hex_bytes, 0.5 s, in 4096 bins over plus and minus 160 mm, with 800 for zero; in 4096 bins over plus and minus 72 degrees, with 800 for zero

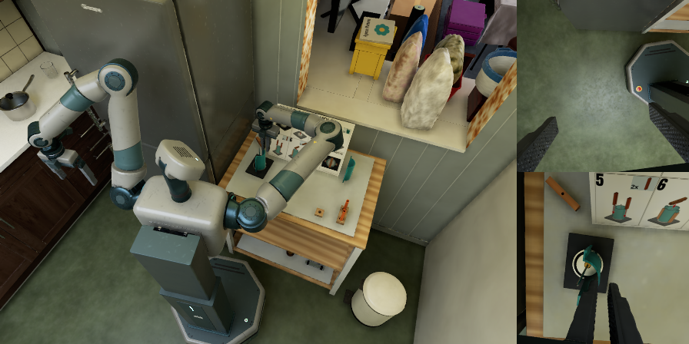R 14 1251 1061, 0 100 0, 89 0 -46, 15. L -736 1023 721, 0 100 1, 98 0 -22, 128. Base. Camera 1445, -2 81 59, 100 2 0

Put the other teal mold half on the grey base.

9F2D7B7DF8038007D8C337FF8097FC800800800000800800800
